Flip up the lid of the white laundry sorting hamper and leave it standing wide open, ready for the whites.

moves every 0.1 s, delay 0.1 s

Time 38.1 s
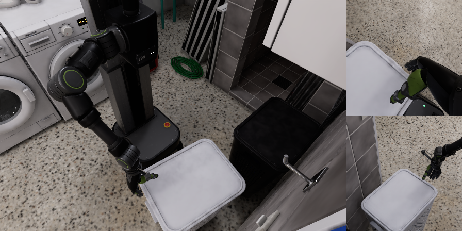C552 R473726331559578523438562451083t516498613i525600610m507602614r489602610l471598591e418620370

hold
R496507502
R492516502500500499500
R490526503501499498500
R490532503502499497500
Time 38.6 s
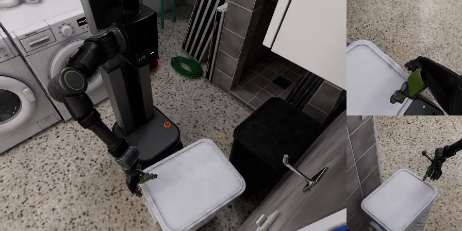C552 R471730331559577523438562452083t516498613i525600610m507602614r489602610l471598591e418623370

R496534504502500497500
R503530505502500497500
R509524506
R510517507500500499500
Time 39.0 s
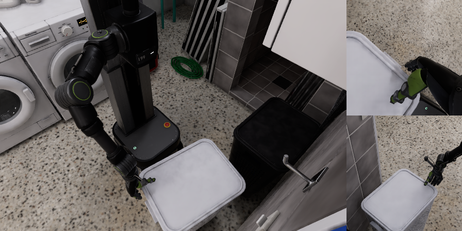C552 R470744333562573527442566453083t516498613i525600610m507602614r489602610l471598591e423633369

R512506508
R511498508
R508492505
R505488504
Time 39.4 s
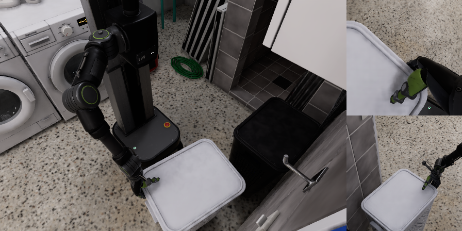C552 R474746336563573526442567453083t516498613i525602609m507604614r489602610l471598591e425633369

R504484502
R504481502i500497501m500496501
R503477501
R504474502i500496501m500495501
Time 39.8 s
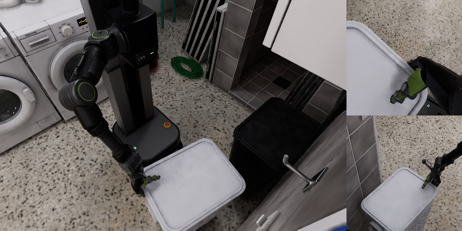C552 R474740336563573526442566453083t516498613i525603609m506606613r489603610l471598591e423628369

R505468502i500496501m500494501
R506462503499499500500m500498501
R508454505498498502500i501496502m500501500r500498501
R510447507497497503500i501495502
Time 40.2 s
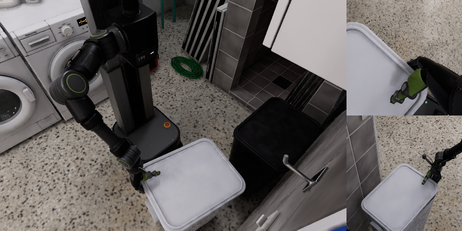C552 R475727337562574526442566452083t516498613i524601609m506601615r489603610l471598591e416619371

R513444509497495504500i501496502
R516442511496495505500e492474509
R519443513496495505500r500501500
R521444515496494504500
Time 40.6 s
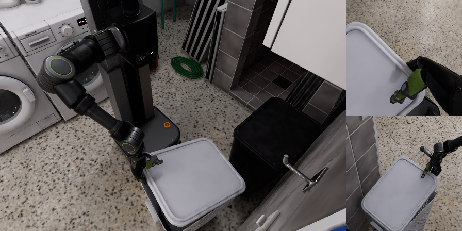C552 R480704340556579525440559446083t516498613i525600610m506602614r489601610l471598591e412608374

R523447517496494503500
R525448519496493503500
R527450521496493502500
R530451522496493502500
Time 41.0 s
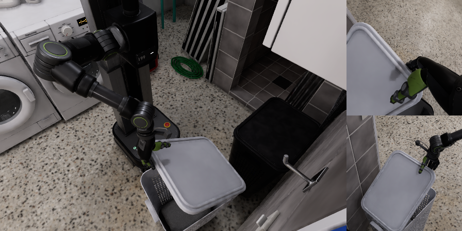C552 R489683347550583524442553438083t516498613i525598610m506602614r489601610l471598591e414600378

R532453524496493501500i500500499
R533455525496492500500
R534460526496492499500i500501499
R537463528497491499500i500503499
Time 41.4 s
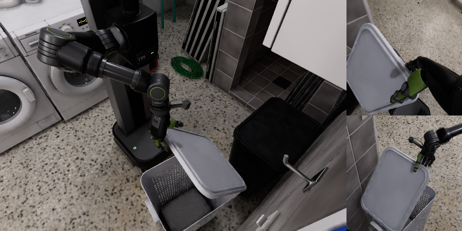C552 R502664356547585524449548429083t516498613i525597611m506602614r489601610l471598591e421591381

R540466529497491498500
R541469531497491497500i500504499
R542474531497491496500i500503499
R543477532497491495500
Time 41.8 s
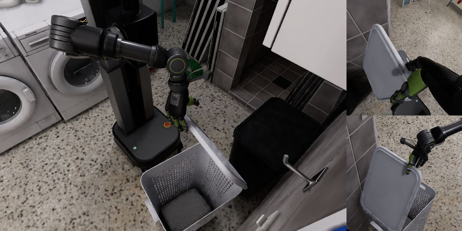C552 R518651368546585526459546421083t516498613i525600610m506602614r489601610l471598591e432585384

R544481533498491495500
R545485533498491495500i499500500
R547488533498491494500i499499500e534495513
R546491532499492494500
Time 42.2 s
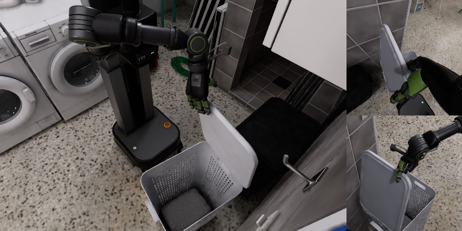C552 R536643382548583529473545415083t516498613i525602609m506602614r489601610l471598591e446582389

R543494531499493495500
R538496527499494496500i500499501
R532498522499495496500
R527499519500496496500i501498501
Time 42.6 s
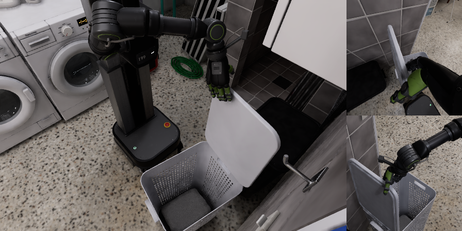C552 R554641394550580532484545412083t516498613i524602609m506602614r489601610l471598591e459583394

R520500514500498497500
R515500511500499498500i501499500
R508500506
hold
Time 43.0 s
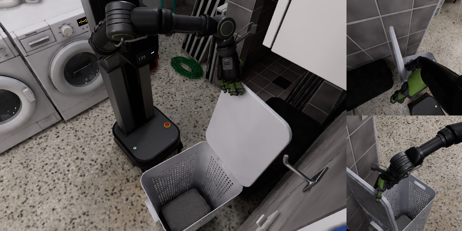C552 R562641399552579534488546412083t516498613i525600610m506602614r489601610l471598591e464585397

Ri500501500
hold
hold
hold
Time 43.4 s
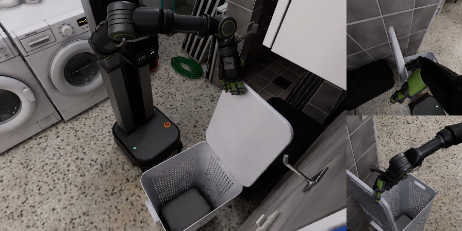C552 R562641399552578534488546412083t516498613i525601609m506602614r489601610l471598591e464585396

hold
R499499500
hold
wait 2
R491499497
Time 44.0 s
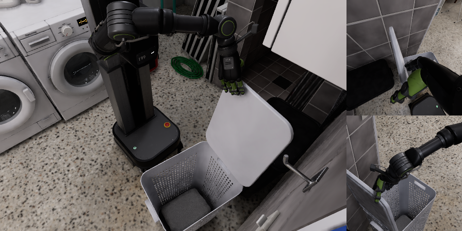C552 R562641399552578534488546412083t516498613i525601610m506602614r489601610l471598591e464585396

R480497491
R466495484
R456494479e457491487
R452493477
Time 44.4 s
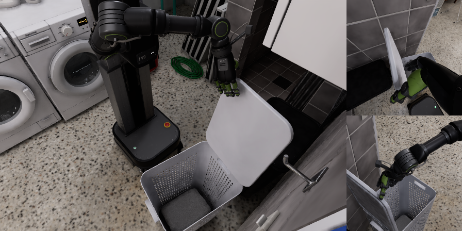C552 R552640394552578534488546412083t516498613i525601610m506602614r489601610l471598591e451582392

R451493477
R452493477
R456494479
R465495484
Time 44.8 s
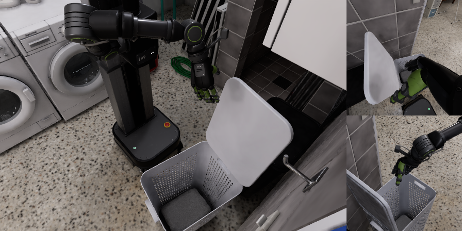C552 R532637384553578534489546412083t516498613i525601610m506602614r489601610l471598591e430583386

R477497489
R490499495
hold
hold
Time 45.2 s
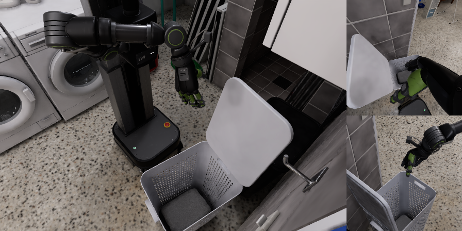C552 R523636380552578534488546412083t516498613i525601610m506602614r489601610l471598591e424585385

hold
R500499501
hold
hold
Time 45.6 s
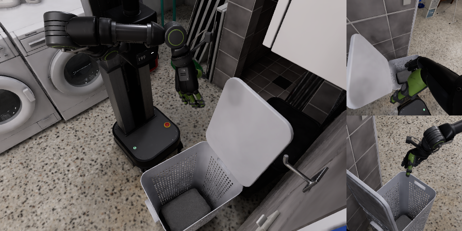C552 R523636380552578534488546412083t516498613i525601610m506602614r489601610l471598591e424585385

hold
hold
hold
hold
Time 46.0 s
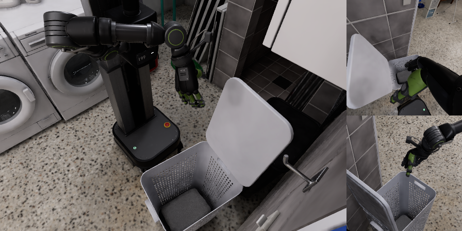C552 R523636380552578534488546412083t516498613i525601610m506602614r489601610l471598591e424585385

hold
hold
hold
hold
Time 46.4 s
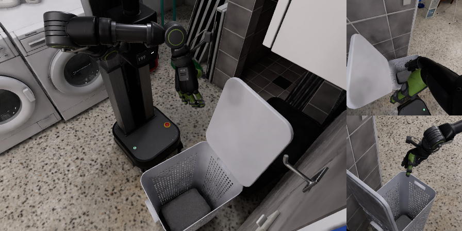C552 R523636380552578534488546412083t516498613i525601610m506602614r489601610l471598591e424585385

done
